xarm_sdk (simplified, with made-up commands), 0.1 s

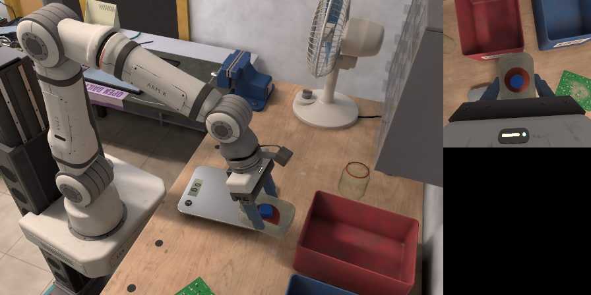R 538 60 133, 39 2 -92, 7 -100 0, 69. Camera 723 -438 769, -38 65 -66, 86 51 0
arm.set_servo_cartesian([537.9, 60.5, 132.8, 179.7, -22.9, 4.4])
arm.set_gripper_position(537)

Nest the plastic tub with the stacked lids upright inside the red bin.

arm.set_servo_cartesian([583.5, 83.6, 138.6, 179.7, -22.9, 5.1])
arm.set_gripper_position(508)
